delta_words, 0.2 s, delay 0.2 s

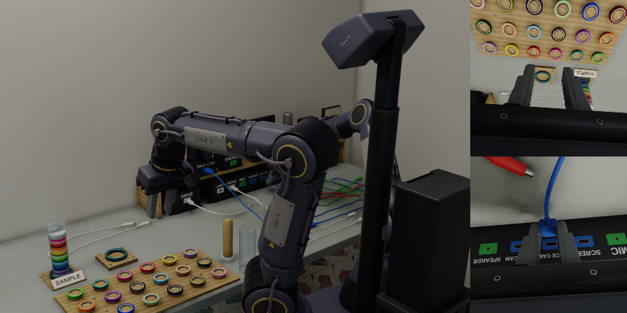R 132 748 1859, -36 82 45, -79 0 -61, 19. L -166 546 1178, -19 95 25, -79 1 -62, 32. Base. Camera 1593, 0 34 94, 100 0 0

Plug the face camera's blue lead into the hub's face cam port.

R left 3 down 1 tipaway 0 close 19 L right 0 tipaway 0 B500500500
